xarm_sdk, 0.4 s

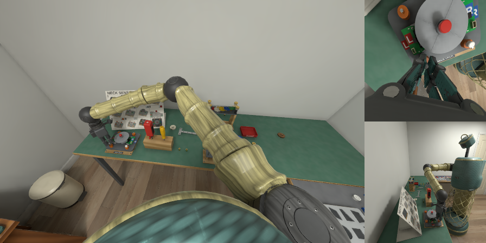R 764 208 77, -1 0 -100, -95 -32 1, 8. Base. Head -24 44. Camera 126 -34 724, 66 -30 -69, -41 -91 0
arm.set_servo_cartesian([764.0, 207.8, 77.1, 179.3, 0.0, -71.4])
arm.set_gripper_position(58)
base.move(0.0, 0.0, 0.0)
head.move(-24.4, 43.9)

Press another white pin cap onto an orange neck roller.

arm.set_servo_cartesian([763.3, 208.1, 73.8, 179.2, -0.1, -71.4])
arm.set_gripper_position(0)
base.move(-0.2, 0.0, 0.0)
